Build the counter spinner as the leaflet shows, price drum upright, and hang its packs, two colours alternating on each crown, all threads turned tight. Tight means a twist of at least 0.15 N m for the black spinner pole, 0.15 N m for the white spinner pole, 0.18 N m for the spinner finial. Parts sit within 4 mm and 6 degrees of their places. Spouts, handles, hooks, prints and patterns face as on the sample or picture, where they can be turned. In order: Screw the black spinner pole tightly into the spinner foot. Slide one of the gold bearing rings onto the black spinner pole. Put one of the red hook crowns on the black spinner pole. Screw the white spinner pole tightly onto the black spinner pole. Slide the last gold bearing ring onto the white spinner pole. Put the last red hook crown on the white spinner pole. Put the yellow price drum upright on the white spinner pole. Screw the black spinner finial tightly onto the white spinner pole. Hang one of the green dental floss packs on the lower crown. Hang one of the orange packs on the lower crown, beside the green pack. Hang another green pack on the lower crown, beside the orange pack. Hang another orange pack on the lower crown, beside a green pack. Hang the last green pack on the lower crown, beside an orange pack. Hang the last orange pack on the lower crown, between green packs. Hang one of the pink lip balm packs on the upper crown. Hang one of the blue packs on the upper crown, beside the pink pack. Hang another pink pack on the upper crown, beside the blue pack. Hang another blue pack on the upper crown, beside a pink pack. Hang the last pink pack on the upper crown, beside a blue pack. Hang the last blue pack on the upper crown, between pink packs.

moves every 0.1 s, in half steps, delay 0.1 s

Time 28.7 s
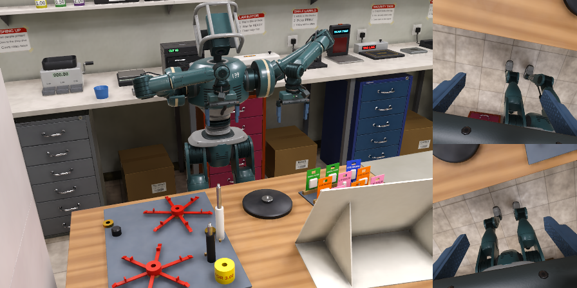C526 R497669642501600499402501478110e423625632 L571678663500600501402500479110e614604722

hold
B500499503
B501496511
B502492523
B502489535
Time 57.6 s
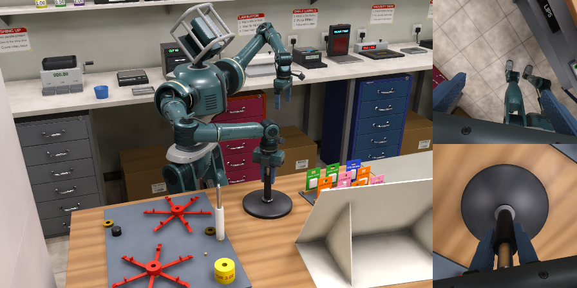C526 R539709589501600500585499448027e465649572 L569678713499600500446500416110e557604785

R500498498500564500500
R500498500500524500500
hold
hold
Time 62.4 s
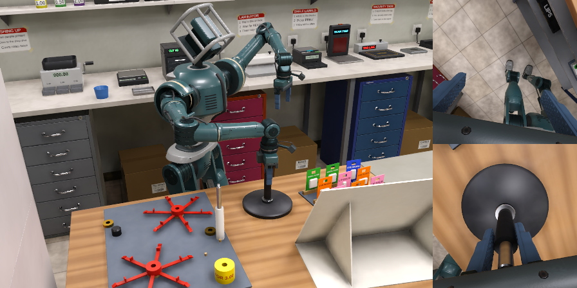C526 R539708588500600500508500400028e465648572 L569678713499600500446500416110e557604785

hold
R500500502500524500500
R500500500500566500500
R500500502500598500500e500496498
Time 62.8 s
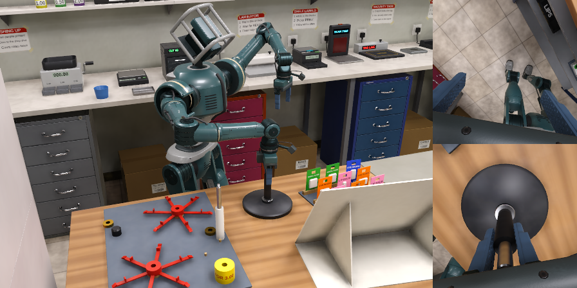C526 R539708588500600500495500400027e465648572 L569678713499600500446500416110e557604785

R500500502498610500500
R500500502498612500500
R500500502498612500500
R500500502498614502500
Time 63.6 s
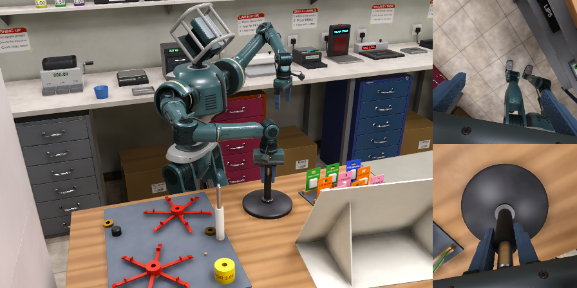C526 R539708588501600501401501513027e465648572 L569678712499600500446500416110e557604785

R501500504498612502500
R504500503497614504500e508496501
R504500503497614504500
R504500503497612504500
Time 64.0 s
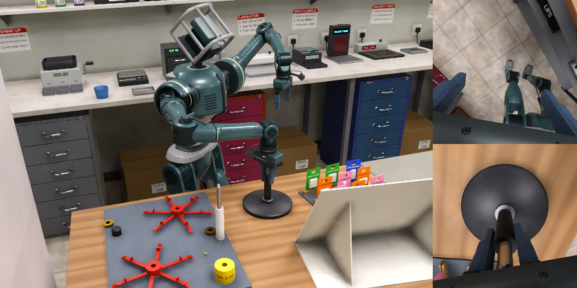C526 R538708588501600501443500582027e464649572 L569678713499600500446500416110e557604785

R504500503499612504500
R504500503499614504500e508496501
R504500501499614504500
R504500501499614504500
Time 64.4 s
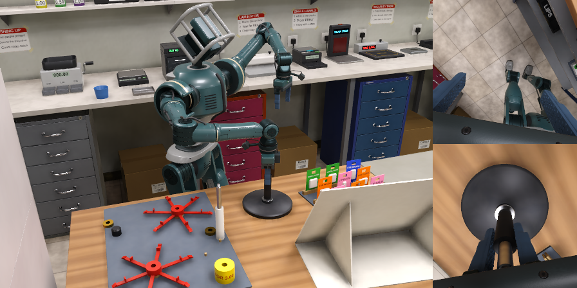C526 R538708588501600500523500597027e464649572 L569678713499600500446500416110e557604785

R504498501499612504500
R504498501499612504500
R504498501500614502500e508496501
R504498499500614502500
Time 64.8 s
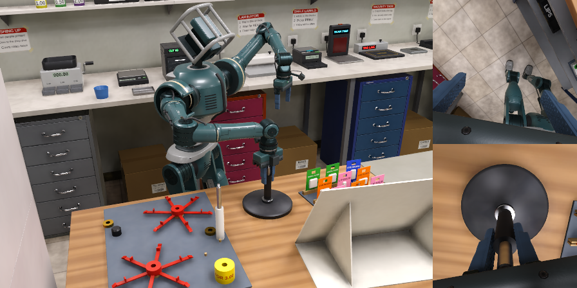C526 R539708589501600500587499549027e464649572 L569678713499600500446500416110e557604785

R502498498500612502500
R502498498500612502500e506498501
R502498498500614502500
R502498498500612502500
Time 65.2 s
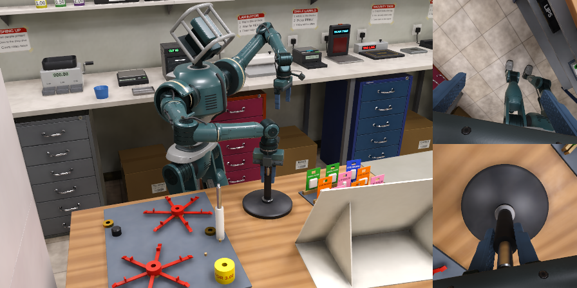C526 R539708589501600500595499468027e465648572 L569678713499600500446500416110e557604785

R500498498500610502500e504498499
R500498500500586502500
R500498500500544502500
hold
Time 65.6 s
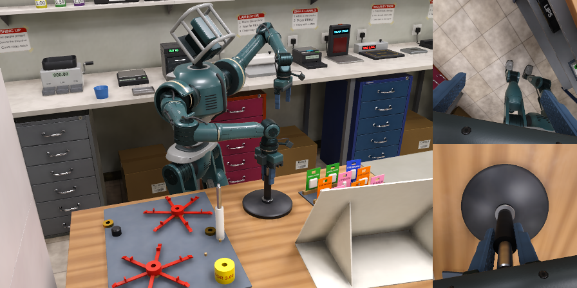C526 R539708588501600500553499415027e465648572 L569678713499600500446500416110e557604785

hold
R500498500500498502510
R500498500500500502508
hold
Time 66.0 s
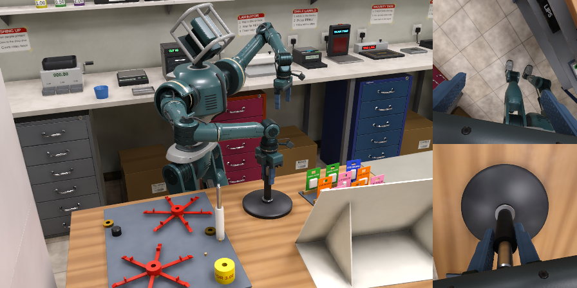C526 R539708588500600500552499415033e465648572 L569678713499600500446500416110e557604785

hold
R500500500500492500500
R500500500502456500500
R498500500502418500500
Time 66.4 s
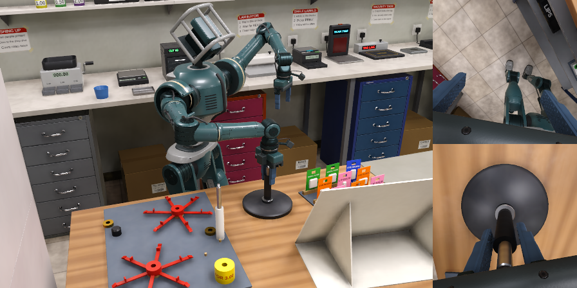C526 R539708588500600500557500418035e465648572 L569678713499600500446500416110e557604785

R498502500502398500500e500498498
R500502500500390500500
R502500500500388500500
R500500502502386500500
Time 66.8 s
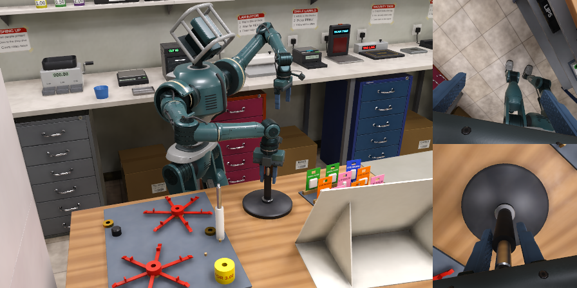C526 R539708588500600500598500480035e465648572 L569678713499600500446500416110e557604785

R500500500502388500500
R500500500502386500500e498496498
R500500500500386500500
R500500500500386498500
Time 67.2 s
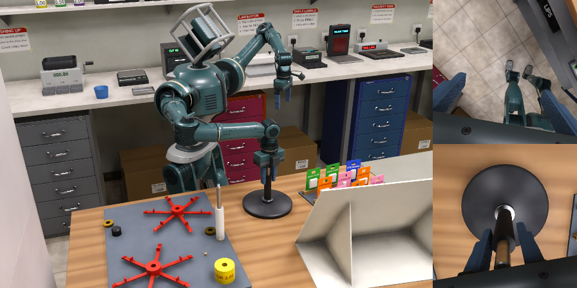C526 R539708588500600500581500558035e466648572 L569678713499600500446500416110e557604785

R500500500502386500500
R500500498502388500500
R500500500502386500500e500496498
R500500500500386500500
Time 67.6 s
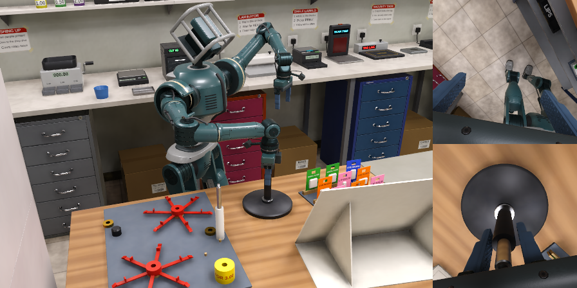C526 R539708588500600500511500599035e465649572 L569678713499600500446500416110e557604785

R500498500500386500500
R500500500502388500500
R500500500502388500500
R500500500502386500500
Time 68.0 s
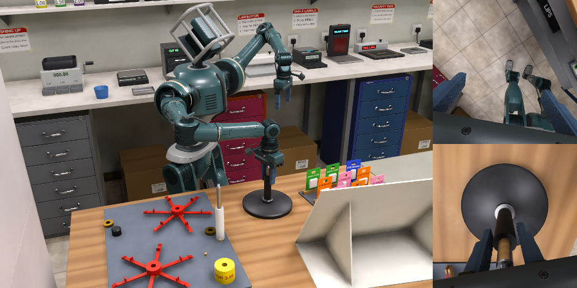C526 R539708588500600500433500575035e465648572 L569678713499600500446500416110e557604785

R500500500502388500500e500496498
R500500500502388500500
R500500500500386500500
R500500500500386500500
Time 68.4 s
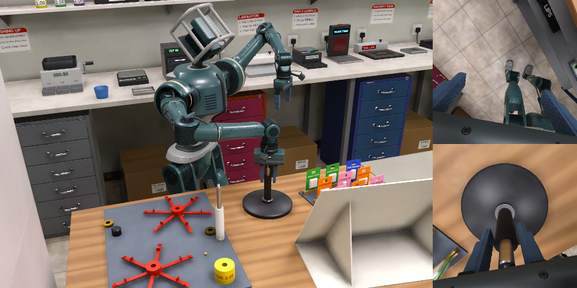C526 R539708588500600500400500500035e465648572 L569678713499600500446500416110e557604785

R500500500502388500500
R500500500502388500500e500496498
R500500500502388500500
R500500500502388500500
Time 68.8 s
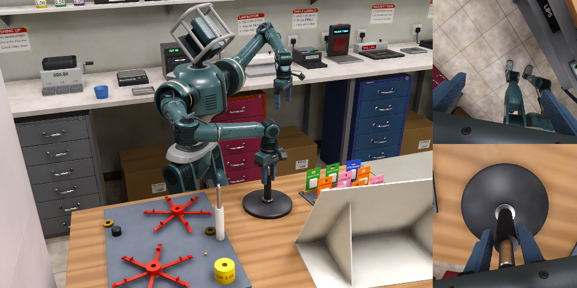C526 R539708588500600500432500426035e465648572 L569678713499600500446500416110e557604785

R500500500500390500500
R500500500500402500500
R500500500500440500500
R500500500500478500500
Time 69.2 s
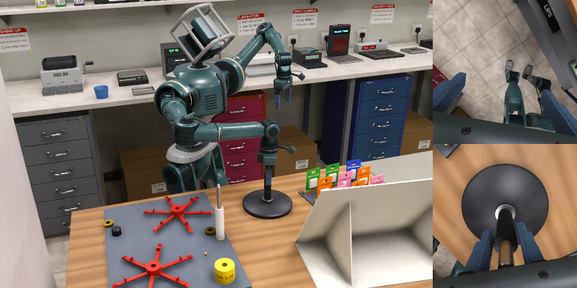C526 R539708588500600500500500400035e465649572 L569678713499600500446500416110e557604785

hold
R500500500500500500465
hold
hold
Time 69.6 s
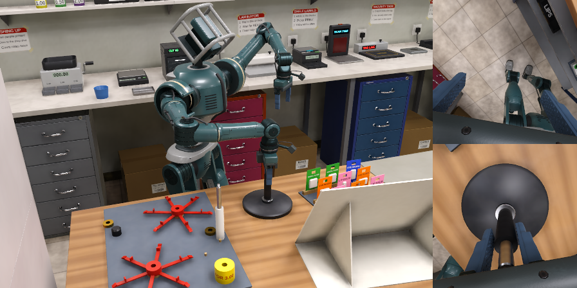C526 R539708588500600500504500400033e465649572 L569678713499600500446500416110e557604785

hold
R500500502500506500500
R500500502500534500500
R500500502500568500500e500494498
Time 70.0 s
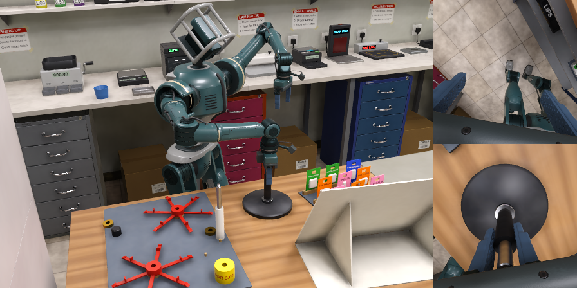C526 R539708588500600500500500400027e465649572 L569678713499600500446500416110e557604785

R500500502500592500500
R500500502500606500500
R500500502498612500500
R500500502498612500500
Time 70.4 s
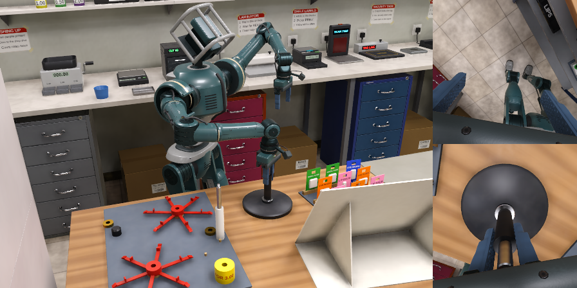C526 R539708588500600500436500423027e465648572 L569678712499600500446500416110e557604785

R500500502498602500500
R500500502498586502500e504494501
R501500504498552502500
hold
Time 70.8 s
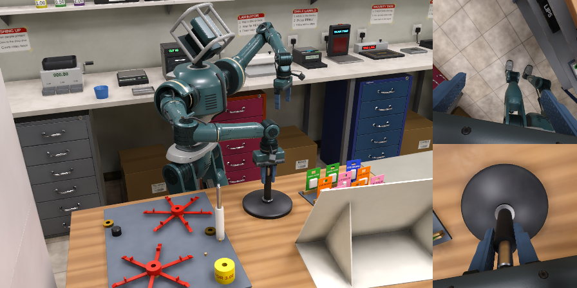C526 R539708588500600501402501480027e465648572 L569678712499600500446500416110e557604785

R501500504498504502500
hold
hold
R501500504498534502500
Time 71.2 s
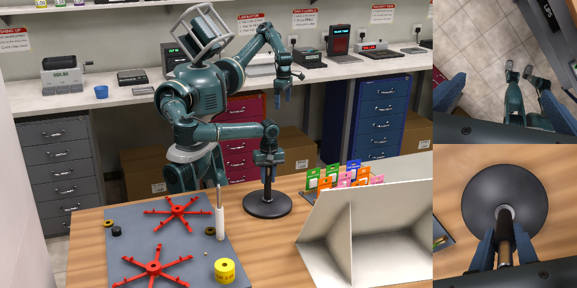C526 R539708588500600501401501484027e465648572 L569678712499600500446500416110e557604785

R501500504498570502500
R501500504498594502500
R501500504498606502500
R502500502498612502500
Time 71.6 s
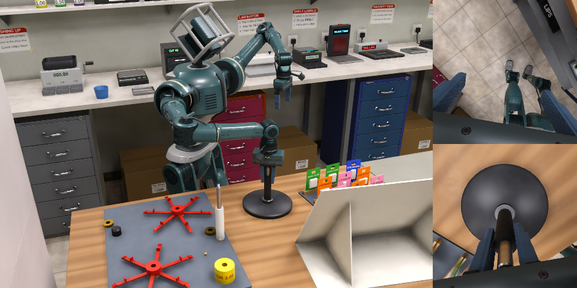C526 R539708588501600501407501536027e465648572 L569678712499600500446500416110e557604785

R504500503498612502500e508494501
R504500503498602502500
R504500503498586502500
R504500503499552504500
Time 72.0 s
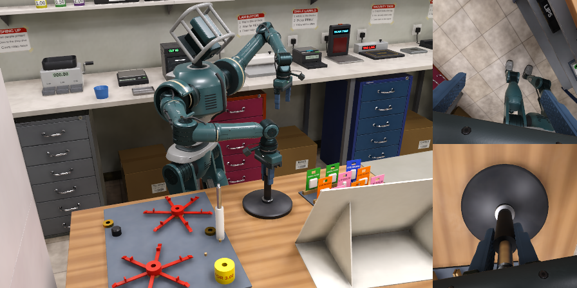C526 R538708588501600500457500590027e464648572 L569678713499600500446500416110e557604785

R504500503499520504500
hold
hold
R504500503500534502500
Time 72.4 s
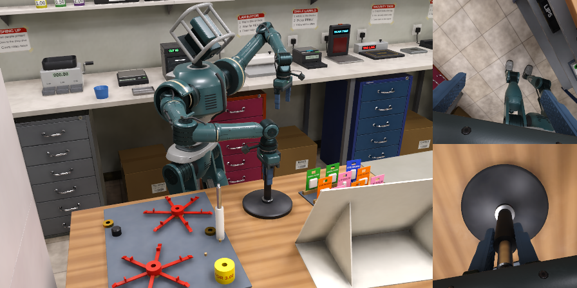C526 R538708588501600500472500596027e464648572 L569678713499600500446500416110e557604785

R504500503500570502500
R504498501500594502500
R504498501500606502500e510496501
R504498501500612502500
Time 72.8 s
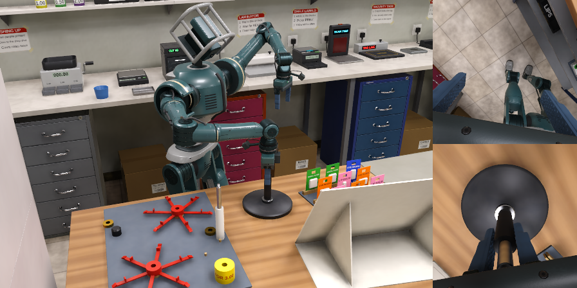C526 R538708588501600500524500597027e464649572 L569678713499600500446500416110e557604785

R504498501500612502500
R504498501500604502500
R504498499500586502500
R504498499500550502500
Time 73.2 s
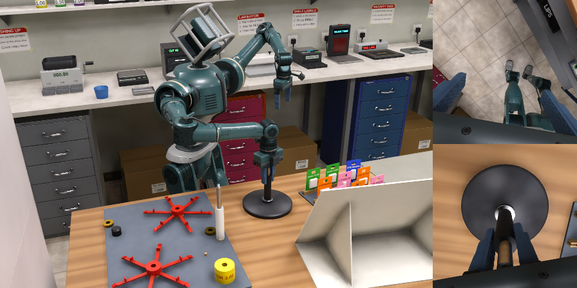C526 R539708589501600500581499559027e465649572 L569678713499600500446500416110e557604785

R502498498500520502500
hold
hold
R502498498500534502500e508492501
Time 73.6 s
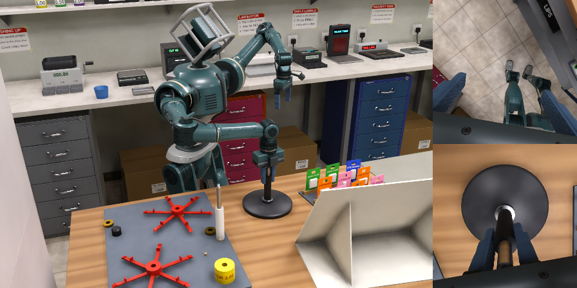C526 R539708589501600500592499539027e465649572 L569678713499600500446500416110e557604785

R502498498500570502500
R502498498500596502500
R502498498500608502500
R502498498500612502500
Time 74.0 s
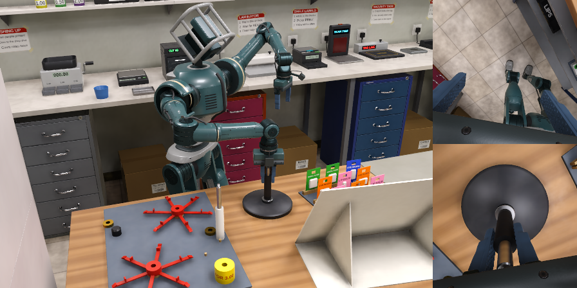C526 R539708589501600500599499487027e465648572 L569678713499600500446500416110e557604785

R502498498500610502500
R500498498500600502500e506494501
R500498498500584502500
R500498500500552502500
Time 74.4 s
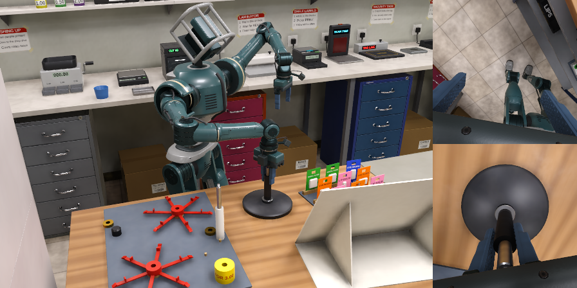C526 R539708588501600500564499423028e465648572 L569678713499600500446500416110e557604785

hold
R500498500500510502500
hold
R500498498500508500513
hold
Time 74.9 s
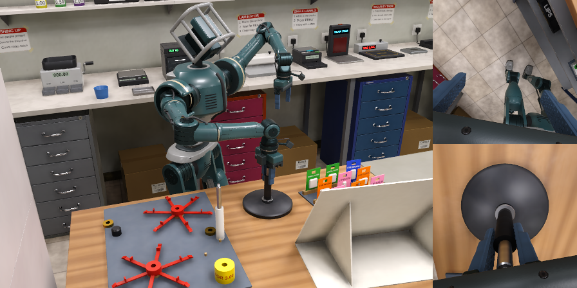C526 R539708589500600500553500415027e465648572 L569678713499600500446500416110e557604785

hold
hold
R500496502
R500472502
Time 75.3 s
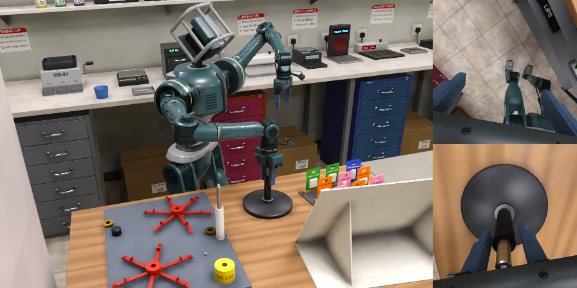C526 R539708588501600500550500414040e465648572 L569678713499600500446500416110e557604785

R500442500
R500414500
R494404497
R463434487
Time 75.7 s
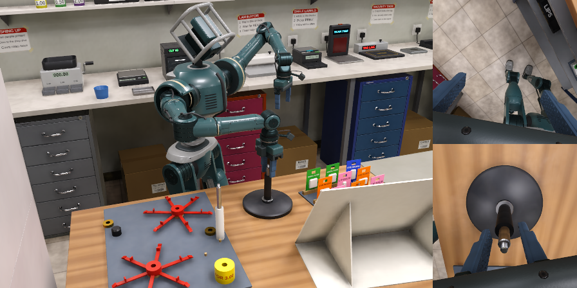C526 R539697588501600500550500413040e465644572 L569678713499600500446500416110e557604785

R427474474502498502503
R406506465
R398520462500498500504
R398526464500498500500
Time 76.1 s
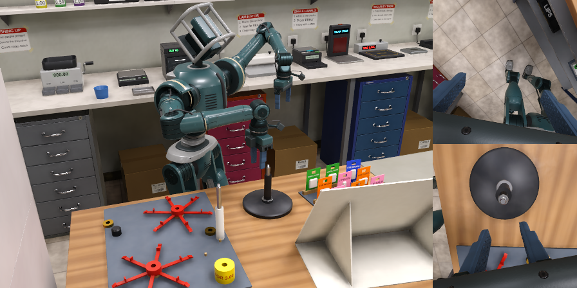C526 R526689583500600500551500414043e452642570 L569678713499600500446500416110e557604785

R398524466
R396524466500498500500
R397524468500498500503
R397522470502498502500
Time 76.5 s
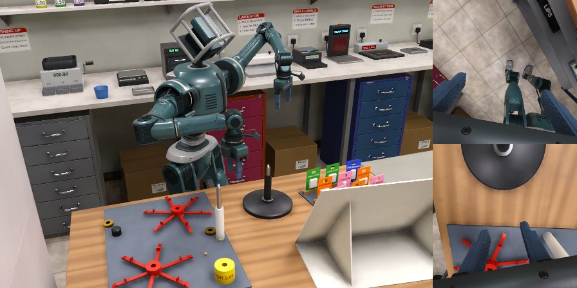C526 R504694576501600500552499415045e428645572 L569678713499600500446500416110e557604785

R395522472502498502500
R395522474500498500500
R392522475500498500503e408514556
R394522476e415518559 Le500508502
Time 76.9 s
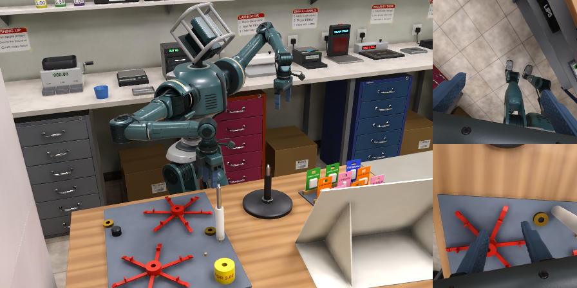C526 R481699569501600500553500415048e406647581 L569678713499600500446500416110e557604785

R394520478500498502500
R394520481
R391522485500498500503
R393522487500498500500e439510576
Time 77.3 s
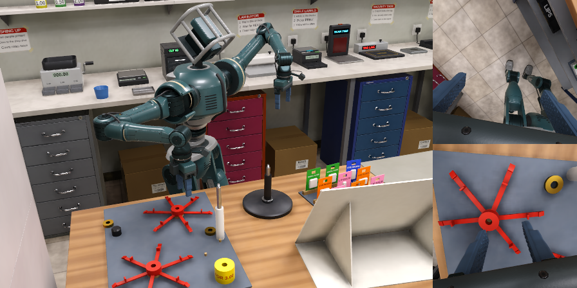C526 R458704565500600500554500416051e389650595 L569678713499600500446500416110e557605785

R393522487
R392522489
R392522491500498500500
R392522493e469502566
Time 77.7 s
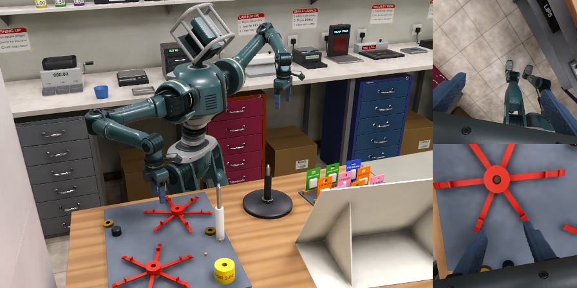C526 R435709562500600500555500417054e377651611 L569678713499600500446500416110e557604785

R394522496500498502500e476510561
R393524498500498502500
R393524498500498500500
R393526500500498500500e488502543
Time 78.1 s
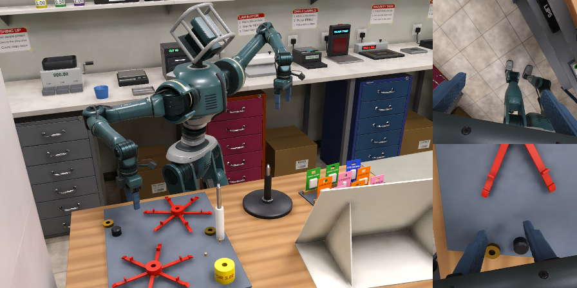C526 R412713561500600500557500418054e372652624 L569678713499600500446500416110e557604785

R399524500e491506537
R429530500e495508524
R462534501500498502500e499512510
R486522498e500506502
